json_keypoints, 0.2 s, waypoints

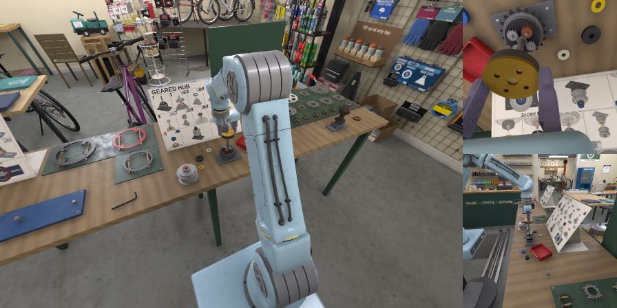R 580 -56 167, 0 1 -100, 0 100 1, 57. Camera 14 151 641, 65 -29 -71, -41 -91 0
{"arm": {"points": [580.2, -57.0, 286.9, 580.3, -94.7, 166.7, 580.0, -17.7, 167.2]}}

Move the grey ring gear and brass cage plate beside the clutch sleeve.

{"arm": {"points": [572.6, -90.2, 291.6, 572.9, -123.7, 171.5, 572.4, -56.0, 171.7]}}
